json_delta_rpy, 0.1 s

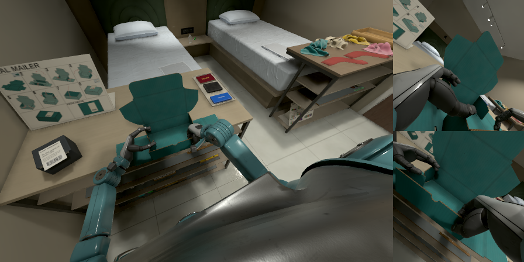R 428 -163 45, 5 18 -98, 100 -3 5, 3, tips 15 40 124, 21 61 123, 4 56 125. L 517 0 77, -2 -100 -3, -99 3 -13, 68, tips 22 -7 125, 21 -90 126, 7 -89 125. Base. Head -27 53. Camera 130 -34 563, 53 -27 -80, -45 -89 0

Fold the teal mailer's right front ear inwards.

{"right": {"grip": 0.07, "thumb": {"thumb_x": 0.5, "thumb_y": -1.4, "thumb_z": 0.2}}, "left": {"grip": 0.74}}
